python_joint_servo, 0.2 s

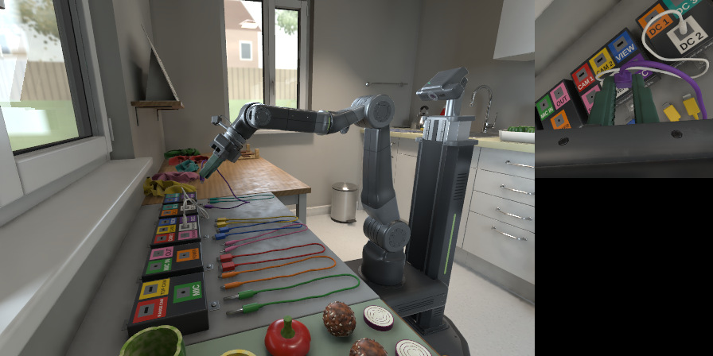R joints -1 20 63 -1 54 34, 678 -62 927, 68 -1 -74, -41 -84 -37, 16. Torso joints 96. Base. Camera 712 714 1103, -27 -93 -25, -96 28 -2
arm.servo_j([-0.010, 0.353, 1.097, -0.018, 0.947, 0.595])
arm.gripper.move(0.016)
torso.move(0.096)
base.move(0.000, 0.000, 0.000)

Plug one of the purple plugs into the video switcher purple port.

arm.servo_j([-0.018, 0.433, 1.038, -0.024, 0.937, 0.295])
arm.gripper.move(0.000)
